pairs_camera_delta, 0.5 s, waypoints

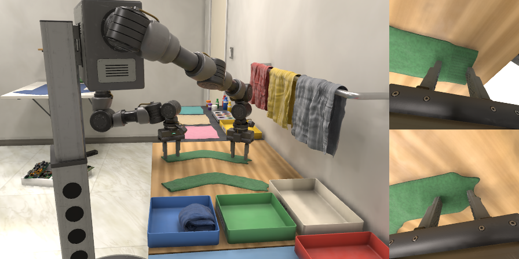R 199 119 1455, -1 96 28, 88 14 -45, 50. L -103 113 1463, -1 96 28, -88 12 -45, 49. Base. Camera 537, 1 -96 -28

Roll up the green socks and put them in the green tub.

R: position x=+0 y=+6 z=+2 grip=+1 | L: position x=+0 y=+6 z=+2 rotation rx=-0.2 ry=+0.0 rz=-0.3 | base forward=+0 left=+0 turn_left=+0.0
